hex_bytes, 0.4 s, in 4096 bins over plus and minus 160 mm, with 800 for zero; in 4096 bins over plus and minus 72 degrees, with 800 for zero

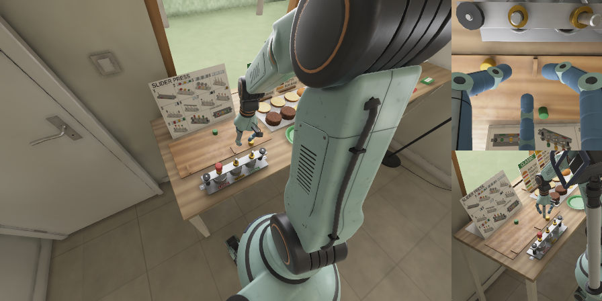R 79 528 439, -1 100 -1, -100 -1 3, 42, tips 0 -29 146, 25 14 146, -25 15 146. Base. Head -30 55. Camera 670, 0 82 58, 100 0 0

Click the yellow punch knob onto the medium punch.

4FC5BC987800800800B4D800800800800800800800800800800800800800800
